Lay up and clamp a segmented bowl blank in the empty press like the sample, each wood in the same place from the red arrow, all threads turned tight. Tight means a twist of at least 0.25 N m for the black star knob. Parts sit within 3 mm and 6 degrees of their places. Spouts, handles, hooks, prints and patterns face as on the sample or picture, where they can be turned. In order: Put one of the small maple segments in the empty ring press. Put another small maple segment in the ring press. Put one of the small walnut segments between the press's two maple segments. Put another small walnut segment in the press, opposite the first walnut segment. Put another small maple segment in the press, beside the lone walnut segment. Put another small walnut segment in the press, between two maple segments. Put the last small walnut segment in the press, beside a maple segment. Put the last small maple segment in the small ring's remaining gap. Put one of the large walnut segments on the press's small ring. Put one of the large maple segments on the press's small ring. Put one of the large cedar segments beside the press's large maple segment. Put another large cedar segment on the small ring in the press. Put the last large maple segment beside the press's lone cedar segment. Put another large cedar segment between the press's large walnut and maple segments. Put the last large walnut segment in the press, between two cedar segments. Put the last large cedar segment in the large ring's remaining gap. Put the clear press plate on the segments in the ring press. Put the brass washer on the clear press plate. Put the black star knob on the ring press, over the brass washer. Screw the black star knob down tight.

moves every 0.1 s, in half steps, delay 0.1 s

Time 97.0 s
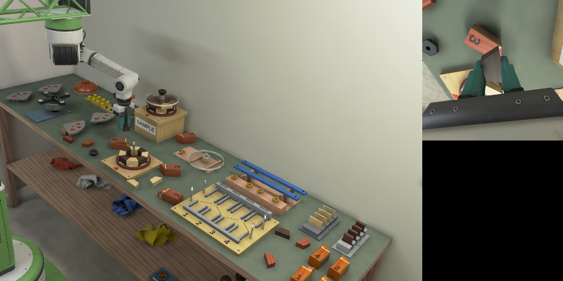C528 R415752729500600500569500572029e347669769

R580494427499524498500e622520496
R578496428499526498500
R577500429500524500500
R570506437500522500500
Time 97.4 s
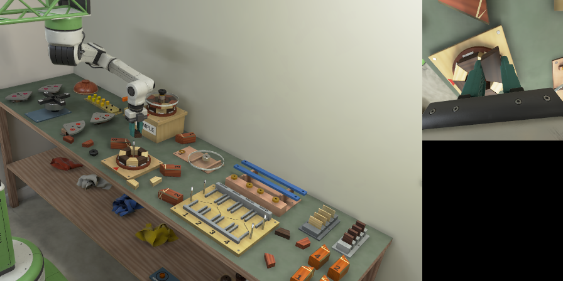C528 R432751714500600500581500558029e373674768

R559512446499520498500
R540518463500514497500
R523520477502510499500
R510514490
